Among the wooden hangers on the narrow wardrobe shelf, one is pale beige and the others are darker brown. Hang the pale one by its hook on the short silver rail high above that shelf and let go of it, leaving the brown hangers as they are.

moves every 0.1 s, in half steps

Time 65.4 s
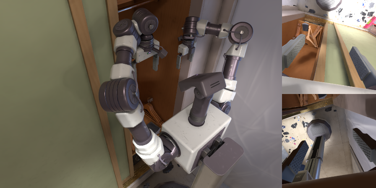C546 R568692494500600500579500561104e617621456 L504640410500600500421500438104e484609349

R501498496 L501500496
R501500496
R501506496e496508501 L501508496e499508504
R499516496e496518501 L499516496e497518504
R499526496e496528501 L499526496e497530504
R499532496e496536501 L499532496e497538504
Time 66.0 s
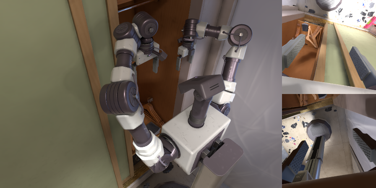C546 R568696494500600500579500561104e617623456 L504644410500600500421500438104e484612349

R501542496e496544501 L499542496e500544502
R501550496e497550504 L501550496e500548502
R501556496e501554506 L501558496e502548502
R500554498e499552506 L501556496e500548502
R500552498e499550506 L501554496e500548502
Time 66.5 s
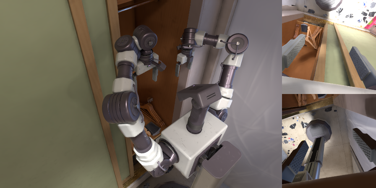C546 R568708494500600500579500562104e618635456 L504656410500600500421500438104e484623349

R500548498e497548504 L501548496e499548504
R499546496e497548504 L499548496e499548504
R499542496e496546501 L499542496e497548504
R499544496e496546501 L499544496e499548504
R501542496e496546499 L501544496e497548504
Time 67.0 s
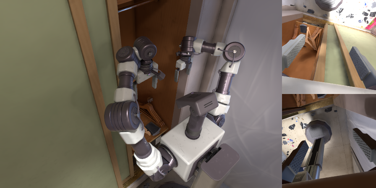C546 R568719494500600500579500561104e618646457 L504667410500600500421500438104e484634349

R501546496e498548502 L501548496e499548504
R501544496e496546501 L501546496e499548504
R501546496e497548504 L501546496e500546502
R501544496e496546501 L501544496e500546502
R501544496e496546501 L501544496e497548504
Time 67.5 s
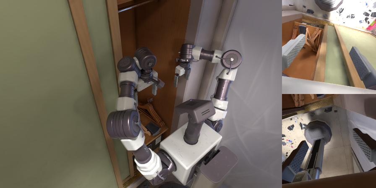C546 R568730494500600500579500561104e618658457 L504678410500600500421500438104e484645349

R498542498e494546499 L499542496e497548504
R498544498e496546501 L499546496e497548504
R499544496e496546501 L499546496e500548502
R501546496e498548502 L501548496e499548504
R501546496e498548502 L501548496e499548504
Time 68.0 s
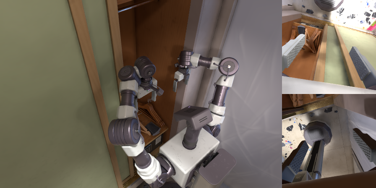C546 R568742494500600500579500561104e618669456 L504690410500600500421500438104e484657349

R500548498e497548504 L501548496e499548504
R500546498e497548504 L501546496e499548504
R500546498e496548501 L501544496e499548504
R501544496e498548502 L499546496e499548504
R501544496e498546502 L498546498e499546504
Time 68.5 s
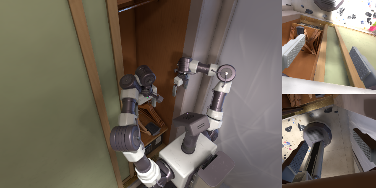C546 R568753494500600500579500561104e618680456 L504702410500600500421500438104e484668349

R499544496e498546502 L499546496e499546504
R498544498e496546501 L501544496e499548504
R500544498e496546501 L501544496e497548504
R501542496e496546501 L501542496e499546504
R501538496e494544497 L501538496e497548504
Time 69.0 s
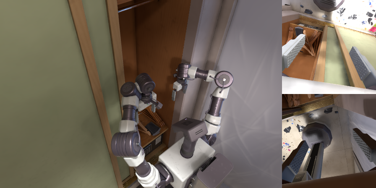C546 R568764494500600500579500562104e618691457 L504712410500600500421500438104e484679349

R499530496e491538494 L501530496e497546506
R500518498e492526497 L498522498e497534506
R500508498e494514499 Le499516504
R501502496
hold
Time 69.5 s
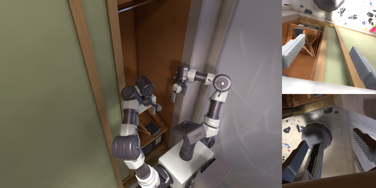C546 R568768494500600500579500561104e617697455 L504716410500600500421500438104e484686350

hold
hold
R498500498
R498502498 L501504496
R500510498e497510504 L501510496e498510502
R501520496e498522502 L501522496e497522504
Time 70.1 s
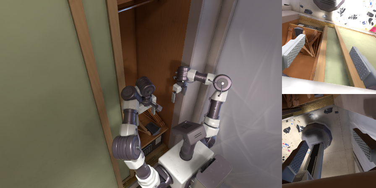C546 R568768494500600500579500561104e617697456 L504717410500600500421500438104e484686349

R501532496e498536502 L501532496e497536504
R498542498e498544502 L498544498e500544502
R500552498e499550504 L498552498e500548502
R500558498e501554506 L501558496e500548502
R501554496e501552506 L501554496e500548502
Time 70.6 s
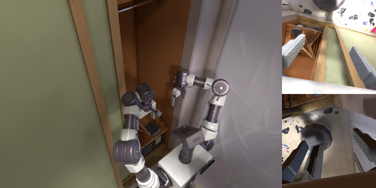C546 R568779494500600500579500562104e617707456 L504728410500600500421500438104e484696349

R500546498e497548504 L501548496e500546502
R500544498e498546502 L501544496e500546502
R500546498e498546502 L501546496e500546502
R501544496e498546502 L500544498e499546504
R501544496e498548502 L498546498e499546504
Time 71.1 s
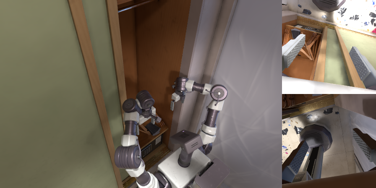C546 R568791494500600500579500561104e618719457 L504739410500600500421500438104e484706349

R498544498e496546501 L498544498e497548504
R498546498e496548501 L501548496e500548502
R498546498e498548502 L501548496e500548502
R500544498e498548502 L501546496e500548502
R500544498e498546502 L500544498e497548504
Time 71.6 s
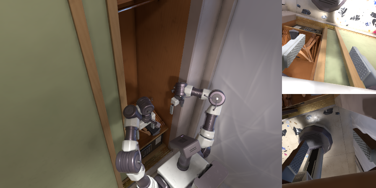C546 R568801494500600500579500561104e618730457 L504749410500600500421500438104e484718349

R500544498e498546502 L500544498e497548504
R501544496e498546502 L498546498e498548502
R501546496e498548502 L499546496e500548502
R501544496e498548500 L501546496e500548502
R500544498e496546501 L501546496e500548502
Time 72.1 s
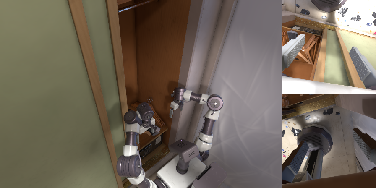C546 R568813494500600500579500561104e618741457 L504762410500600500421500438104e484729349

R500544498e496546501 L500544498e499548504
R498542498e496546499 L498542498e497548504
R498536498e492544497 L500536498e497548504
R500526498e493534495 L501528496e497540504
R500514498e494520497 L501516496e497524504
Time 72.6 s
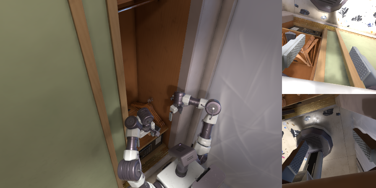C546 R568823494500600500579500561104e617752456 L504771410500600500421500438104e484740350

hold
hold
hold
hold
L506502501498498498500
L513504506493496493500
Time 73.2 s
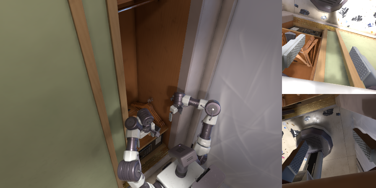C546 R568823494500600500579500561104e617752456 L505772410501600499422500438104e484741350

L526508514488492486500
L539510524485486479500
L551514535484476473500
L562514544485468467500
L564516553489460466500
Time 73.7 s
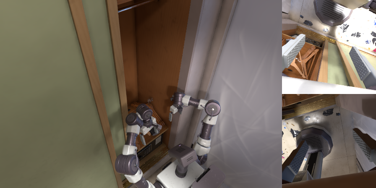C546 R568824494500600500579500561104e617752456 L513774416516598490430504429104e480744360

L565518559492456464500
L563520563495454465500
L560522566497454465500
L560524570499452465500
L559528574501452466495
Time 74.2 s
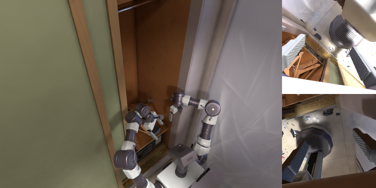C546 R568824494500600500579500561104e617752456 L529780433548588497467516407104e478747367

L556536580503452466500
L553542585507452467489
L548550591511452467500e492506509
L543558598515452468490e481514517
L532566606519452471500e473524530
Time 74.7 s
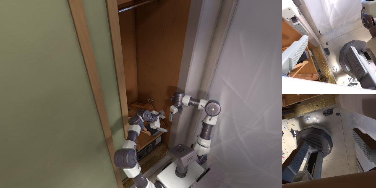C546 R568824494500600500579500561104e617752456 L542790454566571524510524403087e477748369

L519568610522454475490e479524541
L506572612526454480500
L494572612529454484491
L480570612529454486500
L470566613528452488491e514530567
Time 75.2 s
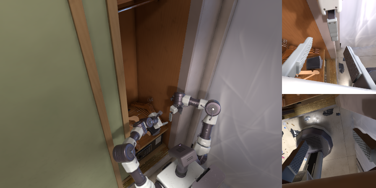C546 R568824494500600500579500561104e617752456 L543808482560552561548537420071e475754381

L460564611526450488500e519536572
L454564608524448488490e522542578
L447564601523448485500e519552582
L444564594521448481490e517562584
L442568584516446478500e503580585
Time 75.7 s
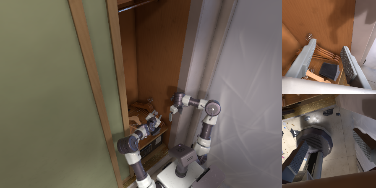C546 R568824494500600500579500561104e617752455 L532823507534533588579541454052e479764399

L442572574512446476493
L443578564508448473500
L444584556505450470500
L446590548499450469500
L445592542493448470500
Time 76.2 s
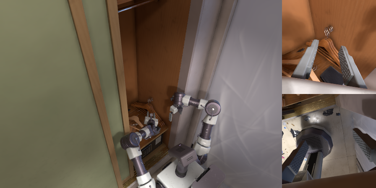C546 R568824494500600500579500561104e617752456 L519843523501525597597523493045e481784416

L442594535486448473500
L442588531481450477500
L441586527477450478500e534600542
L444580521475450478500
L447576514475452478500
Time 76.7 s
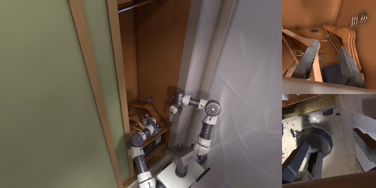C546 R568824494500600500579500561104e617752455 L507862530473539588596507527045e488807427

L456566507477454478500
L471554503481462479500e559566522
L482540501485470479500e537576512
L488528498490480484500e513574506
L489520494493486491500e506560501
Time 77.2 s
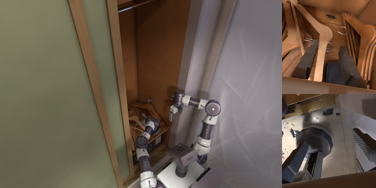C546 R568824494500600500579500561104e617752455 L499877532456560567583497556045e498823432

L495510495497492495500e504538503
hold
hold
hold
hold
hold
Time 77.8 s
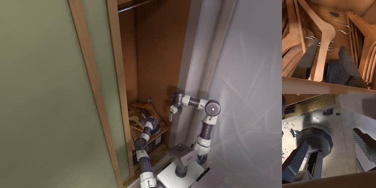C546 R568824494500600500579500561104e617752455 L498878532455562565581496559045e498828432

hold
L501494496
hold
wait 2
L499504496
L499510496
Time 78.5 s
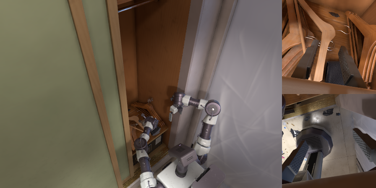C546 R568824494500600500579500561104e617752455 L498878532455562565581496559045e498827432

L499522496
L498534498
L498550498
L496562497502500498500
L498568498
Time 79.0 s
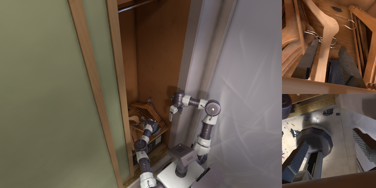C546 R568824494500600500579500561104e617752455 L498888532455562565581496559045e497833431

L498568498
L499558496
L501546496
L498530498
L500518498
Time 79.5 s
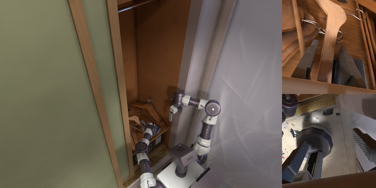C546 R568824494500600500579500561104e617752455 L497901532456562565581495559045e498841430

L500506498
hold
hold
L501498496500500500460
L499498496500500500460
L498498498500500500460
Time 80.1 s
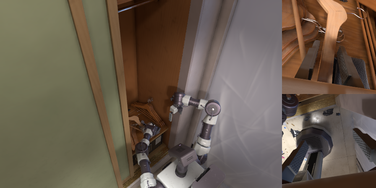C546 R568824494500600500579500561104e617752455 L497903531456562565581496559035e499841430

L498496498500500498461
hold
hold
hold
L500490498
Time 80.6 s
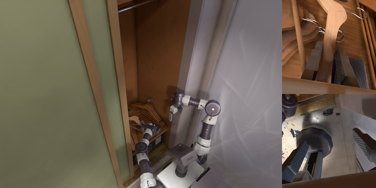C546 R568824494500600500579500561104e617752455 L497902532456562565581495559029e498841430

L500478498
L500458498
L501440496
L499430496
L498430498502500502500
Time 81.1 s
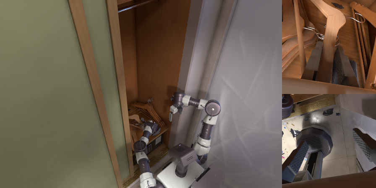C546 R568824494500600500579500561104e617752455 L497891531457562565581495559028e496836431

L498446498
L500464498
L501480496
hold
hold
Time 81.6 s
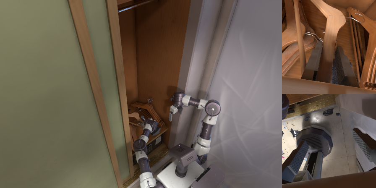C546 R568824494500600500579500561104e617752455 L498885531456562565581495559028e496832431

hold
hold
hold
L498498498
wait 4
R501494496 L500494498
R501488496e497490504 L500486498e504490501
R500478498e497480504 L501476496e502480500
R498470498e497472506 L501468496e502470500
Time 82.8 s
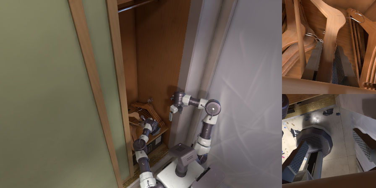C546 R568822494500600500579500561104e617750455 L497884532456562565581495559028e496830431

R500464498e497466506 L499462496e502466500
R501456496e497460504 L498454498e504458501
R501448496e494454501 L500446498e504452501
R499440496e490450496 L500440498e504450501
R498442498e490450498 L501442496e502450500
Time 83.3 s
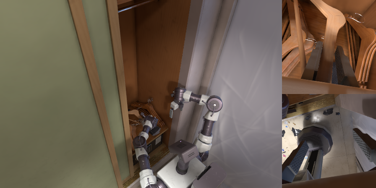C546 R568811494500600500579500562104e617740455 L497872532456562565581495559028e496819431

R498448498e495452503 L499448496e502454500
R500452498e497454506 L500450498e502454500
R500452498e497454506 L500450498e504454501
R500450498e495454503 L500448498e504452501
R499450496e495454503 L499448496e502452500
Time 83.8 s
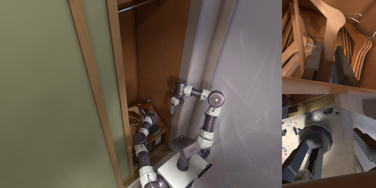C546 R568799494500600500579500561104e616728454 L497860532456562565581495559028e496808431

R501452496e497454504 L499450496e502454500
R501452496e497454504 L501450496e504454501
R500452498e497454506 L500452498e504456501
R498450498e495454505 L500448498e504452501
R498450498e495454505 L498450498e502452500
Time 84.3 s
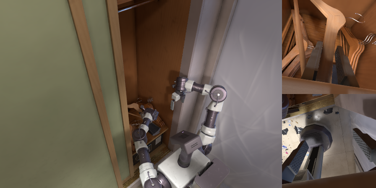C546 R568789494500600500579500561104e616717454 L497850532456562565581495559028e496796431

R501450496e495454503 L499448496e502452500
R501450496e495454503 L501450496e504454501
R501452496e495454503 L501450496e504454501
R499454496e495456505 L501452496e504456501
R500452498e495456503 L499450496e502456500
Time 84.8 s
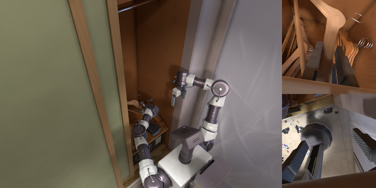C546 R568777494500600500579500561104e616706454 L497839532456562565581495559028e496785431

R498452498e495454503 L498450498e504456501
R501450496e495454503 L500448498e504454501
R499452496e497454506 L501452496e504454501
R501450496e497454506 L501450496e504452501
R501452496e495454505 L499450496e504454501
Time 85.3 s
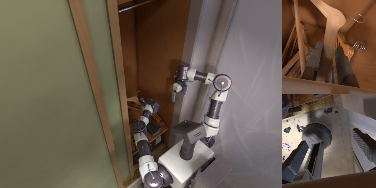C546 R568765494500600500579500562104e616694454 L497826532456562566581495559028e496774431

R501452496e495454503 L499450496e504454501
R498452498e495454503 L501450496e504456501
R499452496e495454505 L501450496e504454501
R499450496e495454505 L501448496e504454501
R501450496e495454503 L499448496e504452501
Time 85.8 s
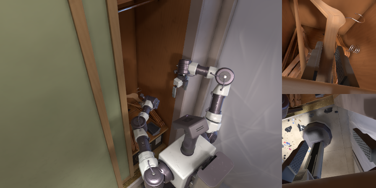C546 R568754494500600500579500561104e617683454 L497815532456562565581495559028e496762431

R500450498e495454503 L499450496e504454501
R500450498e495454503 L499450496e504454501
R499452496e495456505 L501452496e504456501
R499458496e497458508 L501454496e504458501
R499464496e500460510 L501462496e504462501
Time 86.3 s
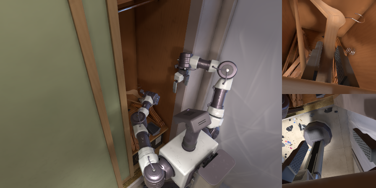C546 R568742494500600500579500561104e617672455 L497804532456562565581495559028e496751431

R501472496e500468510 L501470496e504470501
R501480496e499480508 L499480496e504480501
hold
hold
hold
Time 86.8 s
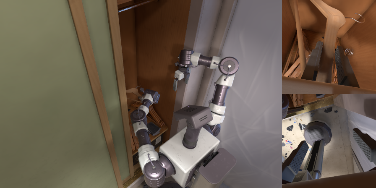C546 R568739494500600500579500561104e617667456 L497800532456562565581495559028e496747431

L501482496502502502500
L503468496501502504500
L503448496503502507500
L503434496503504509500
L502410498504506511500
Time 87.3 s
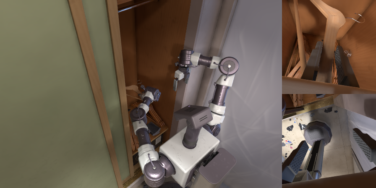C546 R568739494500600500579500561104e617667455 L498791532455559567582498557028e495743431

L502390498506508511500
L502374498510508512500
L503368496512508512500
L503364494513508510500
L503366494515510508500
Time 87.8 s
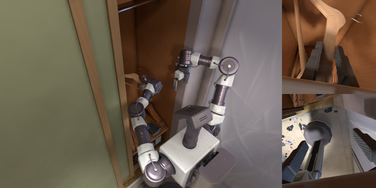C546 R568739494500600500579500561104e617667455 L499761532455550575586501551028e493728430

L501368492517510509500
L502368490517508509500
L502364486519508509500
L505364485519508507500
L503364480521508507500
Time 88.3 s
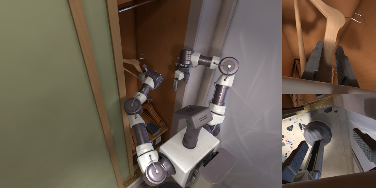C546 R568739494500600500579500561104e617667455 L499730530459535584590500544028e489714425

L503366478523506508500
L504366476525506508500
L506366475527506506500
L504364472532504503500
L505366470536500502500
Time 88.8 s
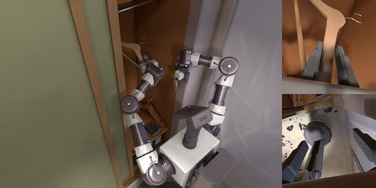C546 R568739494500600500579500561104e617667455 L500698525461514591591495540028e485701419

L505374470539498498500
L506388473541496494500
L507408479542496491500
L513428484543498487500
L518450489541500484500
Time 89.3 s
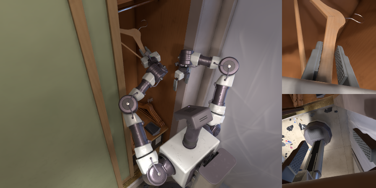C546 R568739494500600500579500561104e617667456 L503675521458487590589475538028e483696415

L524466490539504482500
L532476491537510482500
L542480492535516481500
L547482497531524483500
L550484502525530484500
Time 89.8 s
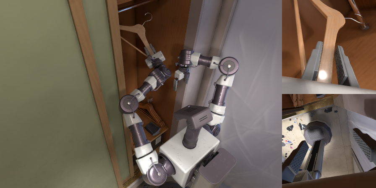C546 R568739494500600500579500561104e617667455 L510671520463469588587455520028e483695415

L543480509519532483500
L536476514513532480500
L526474514509528481500
L519478509507522483500
L510482504504514488500
